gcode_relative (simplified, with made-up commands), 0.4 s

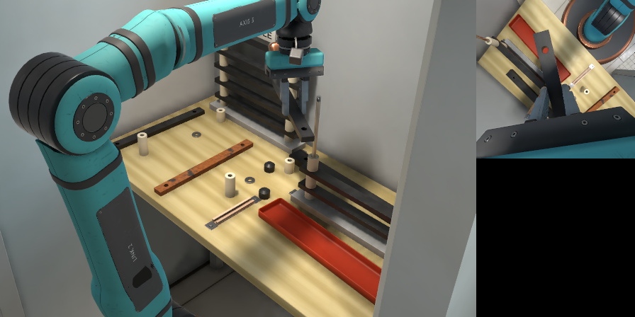R 469 16 293, -11 -16 -98, -84 55 0, 26. Camera -393 -704 945, 57 59 -57, 72 -69 0

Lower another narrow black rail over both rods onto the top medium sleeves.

G91 G1 X28.3 Y-84.1 Z35.1 A0.1 B-0.2 C15.7 S0.0
